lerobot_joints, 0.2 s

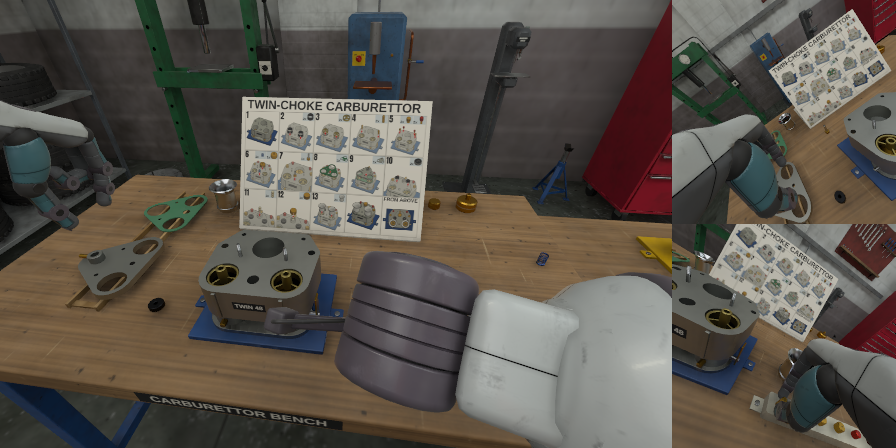R joints 124 57 -89 134 49 -86 85, 653 -164 891, 6 -1 -100, 99 -12 6, 0, tips 22 43 153, 25 69 155, 9 55 91. L joints 128 65 -72 120 72 -85 52, 702 280 1044, 0 1 -100, -100 2 0, 23, tips 21 -28 154, 23 -88 155, 8 -54 93. Torso joints 302. Camera 385 -147 1284, 80 14 -59, 16 -99 -1
{"right_j1.pos": 124.0, "right_j2.pos": 56.8, "right_j3.pos": -89.1, "right_j4.pos": 133.7, "right_j5.pos": 49.1, "right_j6.pos": -86.2, "right_j7.pos": 85.2, "right_grip.pos": 0, "right_thumb_x.pos": 21.5, "right_thumb_y.pos": 43.0, "right_thumb_z.pos": 152.9, "right_index_x.pos": 24.6, "right_index_y.pos": 69.5, "right_index_z.pos": 154.8, "right_middle_x.pos": 8.9, "right_middle_y.pos": 54.6, "right_middle_z.pos": 90.8, "left_j1.pos": 127.7, "left_j2.pos": 65.3, "left_j3.pos": -71.9, "left_j4.pos": 119.7, "left_j5.pos": 71.6, "left_j6.pos": -84.9, "left_j7.pos": 51.5, "left_grip.pos": 19, "left_thumb_x.pos": 21.3, "left_thumb_y.pos": -28.0, "left_thumb_z.pos": 153.5, "left_index_x.pos": 22.6, "left_index_y.pos": -87.9, "left_index_z.pos": 155.2, "left_middle_x.pos": 8.3, "left_middle_y.pos": -54.3, "left_middle_z.pos": 93.4, "t1.pos": 301.6}

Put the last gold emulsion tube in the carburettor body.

{"right_j1.pos": 124.0, "right_j2.pos": 56.8, "right_j3.pos": -89.1, "right_j4.pos": 133.7, "right_j5.pos": 49.0, "right_j6.pos": -86.1, "right_j7.pos": 85.2, "right_grip.pos": 0, "right_thumb_x.pos": 22.4, "right_thumb_y.pos": 54.3, "right_thumb_z.pos": 149.4, "right_index_x.pos": 26.5, "right_index_y.pos": 58.8, "right_index_z.pos": 151.2, "right_middle_x.pos": 8.9, "right_middle_y.pos": 54.6, "right_middle_z.pos": 86.8, "left_j1.pos": 127.7, "left_j2.pos": 65.3, "left_j3.pos": -71.9, "left_j4.pos": 119.7, "left_j5.pos": 71.6, "left_j6.pos": -84.9, "left_j7.pos": 51.5, "left_grip.pos": 19, "left_thumb_x.pos": 21.4, "left_thumb_y.pos": -27.7, "left_thumb_z.pos": 153.5, "left_index_x.pos": 22.5, "left_index_y.pos": -88.1, "left_index_z.pos": 155.1, "left_middle_x.pos": 8.2, "left_middle_y.pos": -54.1, "left_middle_z.pos": 93.3, "t1.pos": 301.6}
